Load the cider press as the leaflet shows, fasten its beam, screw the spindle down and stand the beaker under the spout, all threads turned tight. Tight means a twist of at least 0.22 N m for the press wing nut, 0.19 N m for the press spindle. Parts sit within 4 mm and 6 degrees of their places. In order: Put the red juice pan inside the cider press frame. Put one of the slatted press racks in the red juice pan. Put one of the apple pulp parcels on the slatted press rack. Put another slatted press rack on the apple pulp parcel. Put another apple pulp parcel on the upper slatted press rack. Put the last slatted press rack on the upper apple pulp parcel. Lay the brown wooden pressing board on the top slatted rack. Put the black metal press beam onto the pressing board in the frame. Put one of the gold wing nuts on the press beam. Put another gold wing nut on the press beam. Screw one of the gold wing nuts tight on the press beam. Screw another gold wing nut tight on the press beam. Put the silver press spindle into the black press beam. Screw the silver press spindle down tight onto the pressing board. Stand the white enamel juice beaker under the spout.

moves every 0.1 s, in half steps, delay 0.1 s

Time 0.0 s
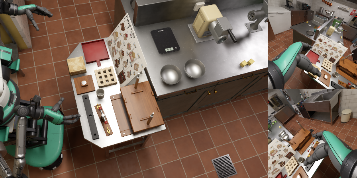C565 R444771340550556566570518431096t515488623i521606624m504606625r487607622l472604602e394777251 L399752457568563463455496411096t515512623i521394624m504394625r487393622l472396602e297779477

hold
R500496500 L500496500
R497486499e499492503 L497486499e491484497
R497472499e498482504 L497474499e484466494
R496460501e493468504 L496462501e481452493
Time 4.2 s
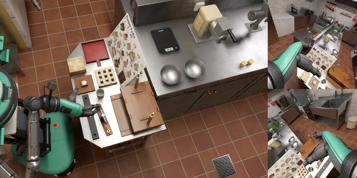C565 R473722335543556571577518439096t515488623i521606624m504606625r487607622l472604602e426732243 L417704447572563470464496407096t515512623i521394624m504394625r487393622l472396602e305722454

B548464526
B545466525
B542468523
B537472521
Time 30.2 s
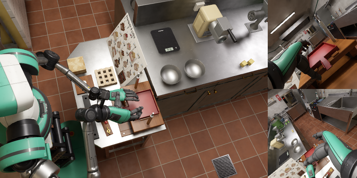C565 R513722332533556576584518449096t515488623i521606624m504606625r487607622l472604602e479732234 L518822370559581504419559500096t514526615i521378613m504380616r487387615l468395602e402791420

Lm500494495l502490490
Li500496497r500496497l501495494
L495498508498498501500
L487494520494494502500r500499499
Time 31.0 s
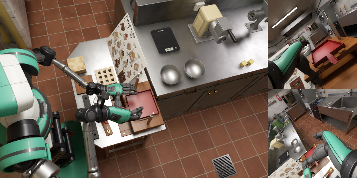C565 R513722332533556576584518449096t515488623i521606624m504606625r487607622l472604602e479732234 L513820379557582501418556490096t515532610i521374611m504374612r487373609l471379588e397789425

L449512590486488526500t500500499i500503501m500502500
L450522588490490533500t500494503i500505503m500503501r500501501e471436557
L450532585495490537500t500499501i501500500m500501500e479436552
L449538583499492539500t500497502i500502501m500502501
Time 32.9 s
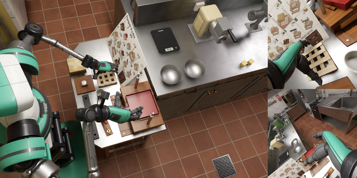C565 R513722332533556576584518449096t515488623i521606624m504606625r487607622l472604602e479732234 L482842425499600500405499470096t515530612i521377613m504376614r487376610l471380590e383764445

L499520503
L499528503
L499528503
L500524500
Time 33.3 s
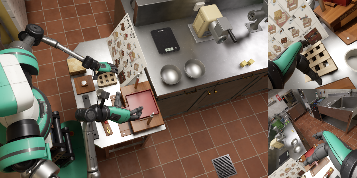C565 R513722332533556576584518449096t515488623i521606624m504606625r487607622l472604602e479732234 L482846425499600500405499470096t515530612i521377613m504376614r487376610l471380590e383766445

L498516501
L500508500
hold
hold
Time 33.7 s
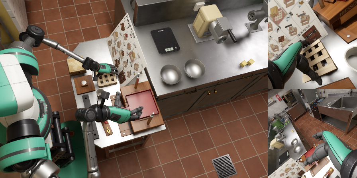C565 R513722332533556576584518449096t515488623i521606624m504606625r487607622l472604602e479732234 L482849426499600500405499470096t515530612i521377613m504376614r487376610l471380590e383768444

Lt500499501i500503502m500503502r500503502l500501502
Lt500494504i500505504m500506504r500505504l501503503
Lt500491506i500505504l501504504
Lt500494504i500505504m500505504r500505504l500505505
Lt500503498i500502501m501500500r500506504l500505504
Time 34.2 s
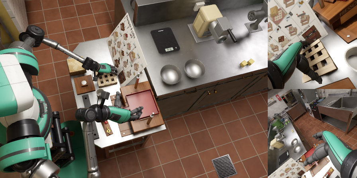C565 R513722332533556576584518449096t515488623i521606624m504606625r487607622l472604602e479732234 L482849426499600500405499470096t515526615i521381616m504381618r488380613l472384593e384768444

Lt500500499i500504502m500501500r500506504l500505504
Lt500495502i500506502m500502500r500502501
Lt500489505m500503500r500501500
Lr500501500
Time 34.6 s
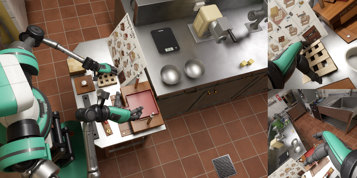C565 R513722332533556576584518449096t515488623i521606624m504606625r487607622l472604602e479732234 L482849426499600500405499470096t515527615i521383618m504382618r488384617l472389598e384768444

Lt500490504i500508504m500504502l500502502
L500500500t499491503i500509504m500505502
L502496499t498492503i500510505m500506503
L502492499t498493502
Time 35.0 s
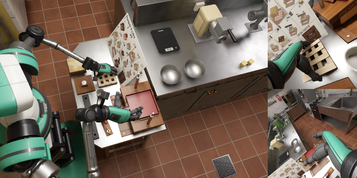C565 R513722332533556576584518449096t515488623i521606624m504606625r487607622l472604602e479732234 L481849426499600499405499470096t516523617i521382617m504382618r487382616l472391599e384768444

L500486500
L500480500
L500476500
L500476500t496494502m500507502r501504501
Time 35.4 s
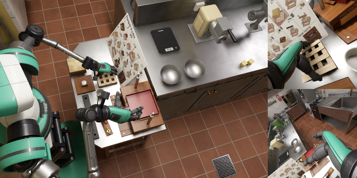C565 R513722332533556576584518449096t515488623i521606624m504606625r487607622l472604602e479732234 L482847425499600500405499470096t516522617i521381617m504382619r487382615l472393600e383767444

hold
L500494500
Lt497495502i500511504r500503501
hold
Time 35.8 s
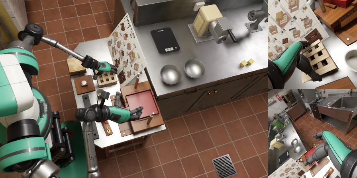C565 R513722332533556576584518449096t515488623i521606624m504606625r487607622l472604602e479732234 L482844426499600500405499470096t515522617i521382617m504382619r488382615l472393600e383765445

hold
L505484492
L508470483
L517454467e514494503
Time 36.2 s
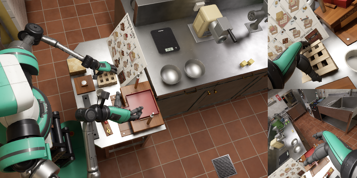C565 R513722332533556576584518449096t515488623i521606624m504606625r487607622l472604602e479732234 L482843425499600500405499470096t514524617i521383617m504383619r488382615l472393600e383765445

L523446451
L532442436497500499500
L537446426
L544450417
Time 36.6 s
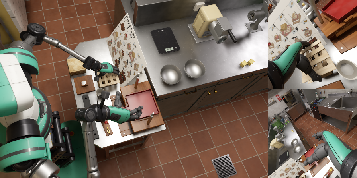C565 R513722332534556576584518449096t515488623i521606624m504606625r487607622l472604602e479732234 L486833416499600499405499470096t514524617i521383617m504383619r488382615l472393600e387766445

L546454413498502501500t500494502i499509504m501506502r500502501
L548460412
L550466412497500499500e576528460
L556470414
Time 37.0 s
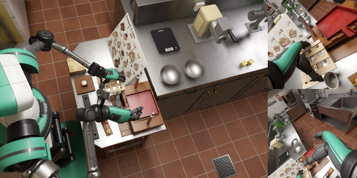C565 R513722332534556576584518449096t515488623i521606624m504606625r487607622l472604602e479732234 L495824399499600498405498470096t515523617i521382617m504383619r488382615l472393600e399773439

L560474416
L565480417
L571486423497500499500t497495501
L580494432
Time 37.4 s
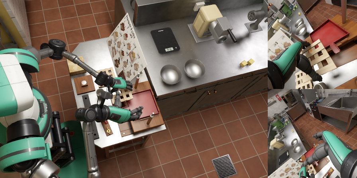C565 R513722332534556576584518449096t515488623i521606624m504606625r487607622l472604602e479732234 L508818382499600497405498470096t516523617i521382617m504383619r488382615l472393600e416777428

L584502443496502498500
L587512458e565488439
L586518475e558484443
L579524489e547484448
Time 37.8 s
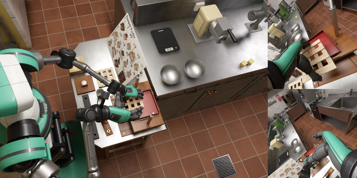C565 R513722332534556576584518449096t515488623i521606624m504606625r487607622l472604602e479732234 L524819370499600495404498471096t515523617i521382617m504382619r488382615l472393600e431777414

L567528500498500497500
L548524507t496496501i500510504m500507502r501503501
L530518509
L517510508
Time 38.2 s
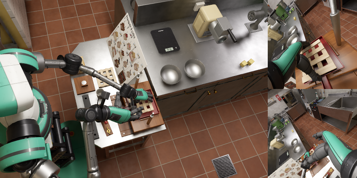C565 R514722332534556576584518449096t515488623i521606624m504606625r487607622l472604602e479732234 L537823368499600494404498471096t515523617i521382617m504382619r488382615l472393600e439774405

L508504505
hold
hold
hold
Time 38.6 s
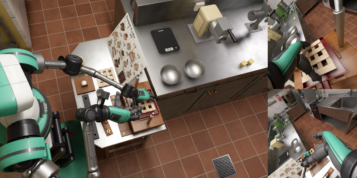C565 R513722332533556576584518449096t515488623i521606624m504606625r487607622l472604602e479732234 L541825369501600494404499471096t514523617i521382617m504382619r488382615l472393600e440774403

L500506500500498500500t498496501
L502510499
L502518499
L501522502
L500524500
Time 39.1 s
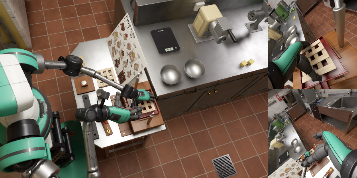C565 R513722332533556576584518449096t515488623i521606624m504606625r487607622l472604602e479732234 L541827369500600494405499470096t515523617i521382617m504382619r488382615l472393600e440775403

L500522500
L500518500
L498512501t500497501i500507503m500506501r500503501
Lt499499500i500502501m500502500r500501500
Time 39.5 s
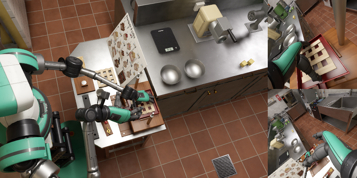C565 R513722332533556576584518449096t515488623i521606624m504606625r487607622l472604602e479732234 L541832369500600494405499470096t515523617i521382617m504382619r488382615l472393600e440776401

Lt500501500i500499500m500499500r500499500
L500504500t501502499i500499499m500499500r500499499l500498499
Lt502503498i500499499m500498499r500498498l500497498
Lt500503498i500498498m500498498r500497498
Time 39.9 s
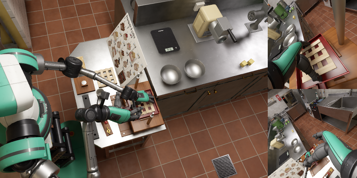C565 R513722332533556576584518449096t515488623i521606624m504606625r487607622l472604602e479732234 L541832369501600494405499470096t516524617i522380616m504380618r488381614l472392600e439776401

Lt497502498m500498498l500498498
Lt497501499m500498498r500499500
Lm500498499
Lm500497499
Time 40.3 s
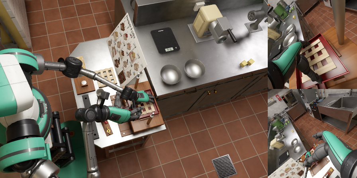C565 R513722332533556576584518449096t515488623i521606624m504606625r487607622l472604602e479732234 L541833369501600494405499470096t514527614i522378615m504379616r488378613l473391599e439776401

hold
Ll500498498
L501500502501500502500
hold
Lm500497499l499498498
L503496501
L503488501
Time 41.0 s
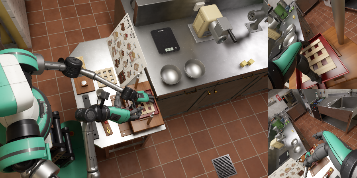C565 R513722332533556576584518449096t515488623i521606624m504606625r487607622l472604602e479732234 L541833369501600495405499470096t514527614i522378614m504379616r488378613l473393600e439776401

L503480501l499496497
L500474500
L500472500
L499474498t501500500m499500500l500497498
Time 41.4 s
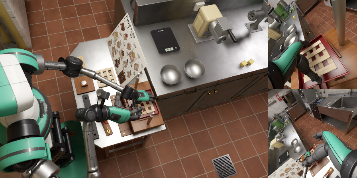C565 R513722332533556576584518449096t515488623i521606624m504606625r487607622l472604602e479732234 L541830369500600495405499470096t514527614i522378614m505377616r488378613l473393600e440775402

L491478501499500498500i500501500m500503501l499492494
L478478503496500493500t501499500m500503501r500501500l500493494
L455478508492500488500t500497502i499503501r500504502l499495496e458518556
L432476513488500482500t500496502i499504502m500502500
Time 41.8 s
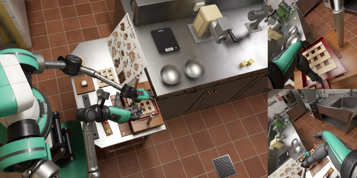C565 R514722332533556576584518449096t515488623i521606624m504606625r487607622l472604602e479732234 L539825369502600494405500470096t515527614i522379615m504378616r488379613l472387596e438776405

L412476522486500475500t500498502i500502502m500503502
L397480529484500472500i500499500m500501501
L391486535484502472500t500495502i500501500m500502501
L390492540484502475500t500499500i500502501m500501500
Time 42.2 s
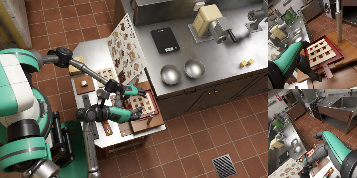C565 R513722332533556576584518450096t515488623i521606624m504606625r487607622l472604602e479732234 L524820373519597485406513469096t515524617i521381616m504381617r488382615l472385594e420781421

L392496547486502478500t500497501i500504502m500502501e369480573
L396500553488502482500t500502499i500500501e374462567
L401504557490502485500t500499500m499500500e382446560
L403510561491502489500t500502499i500499500m500500501
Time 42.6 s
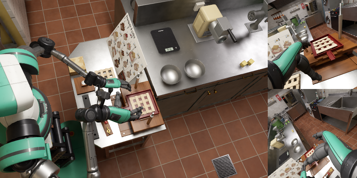C565 R513722332533556576584518450096t515488623i521606624m504606625r487607622l472604602e479732234 L503818382534591476409526468096t515521617i521384618m504382618r488382615l472385594e394779436

L404510562492502495500i500501500
L408512564494502499500
L412514567496502501500t500501500
L414516570498502504500
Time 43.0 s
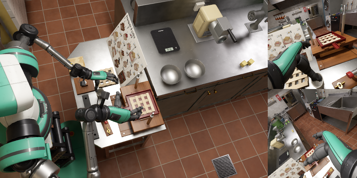C565 R513722332533556576584518450096t515488623i521606624m504606625r487607622l472604602e479732234 L484820394539588471410529467096t515523617i521384617m504382619r488382615l472385594e373763445

L415518572498504508500
L417518571499504513500
L418520572500502514500
L421520573500500514500
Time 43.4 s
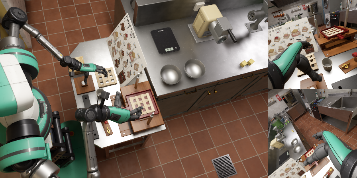C565 R513722332533556576584518449096t515488623i521606624m504606625r487607622l472604602e479732234 L466823408534589469408525469096t515523617i521384617m504382619r488382615l472385594e367738450

L421520577501500516500
L421522577502500518500
L432520568502500518500e478464488
L451516549502500513500e475486490
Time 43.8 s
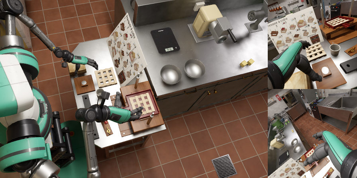C565 R513722332533556576584518449096t515488623i521606624m504606625r487607622l472604602e479732234 L450828423524592470406515469096t515523617i521384617m504382619r488382615l472385594e367720449

L464510536501500509500e467502490
L469510530501500509500e455510489
L472508530501500509500e445520486
L473508527500500507500e444528484
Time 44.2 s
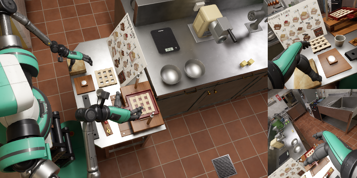C565 R513722332533556576584518449096t515488623i521606624m504606625r487607622l472604602e479732234 L441830432517594471405508469096t515523617i521384617m504382619r488382615l472385594e360720447

L471510529500500507500
L471510526500500507500
L473510525500500507500e443538475
L476510522501500504500e454538477
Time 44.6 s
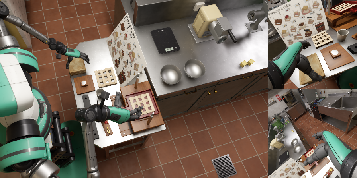C565 R513722332533556576584518449096t515488623i521606624m504606625r487607622l472604602e479732234 L435833437512595471405502469096t515523617i521384617m504382619r488382615l472385594e350725443

L481510519499500503500e471524485
L485508514e492506495
hold
hold
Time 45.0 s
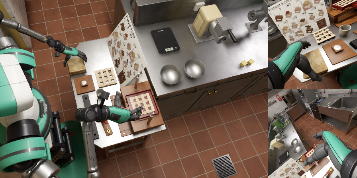C565 R513722332533556576584518449096t515488623i521606624m504606625r487607622l472604602e479732234 L431834441509595471405500469096t515523617i521384617m504382619r488382615l472385594e344730440

hold
hold
hold
L499508503500502500500
L499518506
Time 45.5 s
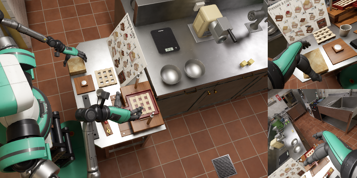C565 R513722332533556576584518449096t515488623i521606624m504606625r487607622l472604602e479732234 L431835441509595471405500469096t515523617i521384617m504382619r488382615l472385594e344730440

L500528507
L502532506e515518509
L502530503
L499526503
